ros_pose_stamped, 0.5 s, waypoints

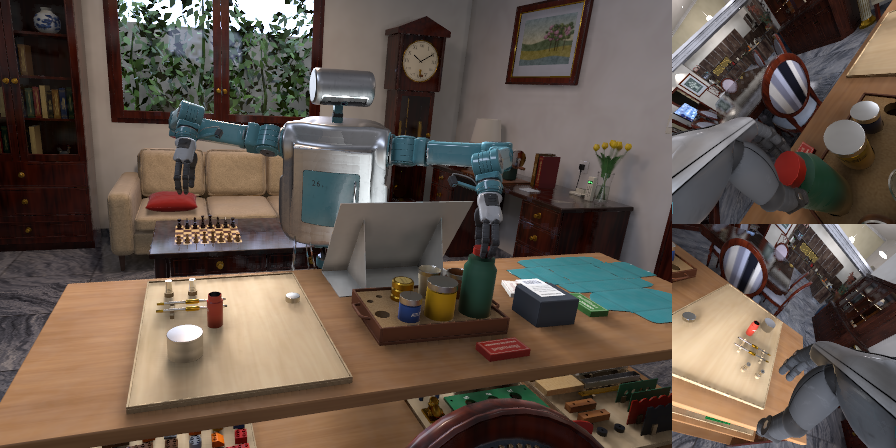R 468 -360 1093, 0 0 -100, 98 17 0, 67, tips 16 6 124, 24 87 125, 7 88 126. L 554 462 1029, 0 0 -100, -99 -16 0, 55, tips 15 -12 124, 24 -81 125, 7 -82 125. Base. Camera 1709 270 1391, -95 -15 -28, -17 98 6
right_pose: {position: {x: 0.4683, y: -0.3599, z: 1.0935}, orientation: {x: -0.642, y: -0.766, z: 0.001, w: 0.002}}
right_gripper: {position: 0.0666}
right_thumb: {thumb_x: 0.0155, thumb_y: 0.0059, thumb_z: 0.1244}
right_index: {index_x: 0.0239, index_y: 0.0873, index_z: 0.1253}
right_middle: {middle_x: 0.0066, middle_y: 0.0878, middle_z: 0.1258}
left_pose: {position: {x: 0.5537, y: 0.4622, z: 1.0292}, orientation: {x: 0.763, y: -0.646, z: -0.001, w: 0.002}}
left_gripper: {position: 0.0546}
left_thumb: {thumb_x: 0.0152, thumb_y: -0.0120, thumb_z: 0.1244}
left_index: {index_x: 0.0238, index_y: -0.0810, index_z: 0.1254}
left_middle: {middle_x: 0.0066, middle_y: -0.0821, middle_z: 0.1252}
base: {forward: 0.0000, left: 0.0000, turn_left: 0.000}

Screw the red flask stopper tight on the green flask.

right_pose: {position: {x: 0.4685, y: -0.3599, z: 1.0931}, orientation: {x: -0.642, y: -0.767, z: 0.001, w: 0.002}}
right_gripper: {position: 0.0671}
right_thumb: {thumb_x: 0.0156, thumb_y: 0.0050, thumb_z: 0.1244}
right_index: {index_x: 0.0238, index_y: 0.0868, index_z: 0.1253}
right_middle: {middle_x: 0.0066, middle_y: 0.0880, middle_z: 0.1258}
left_pose: {position: {x: 0.5559, y: 0.4650, z: 1.0300}, orientation: {x: 0.988, y: -0.154, z: -0.001, w: 0.000}}
left_gripper: {position: 0.0545}
left_thumb: {thumb_x: 0.0152, thumb_y: -0.0121, thumb_z: 0.1245}
left_index: {index_x: 0.0238, index_y: -0.0812, index_z: 0.1254}
left_middle: {middle_x: 0.0066, middle_y: -0.0825, middle_z: 0.1251}
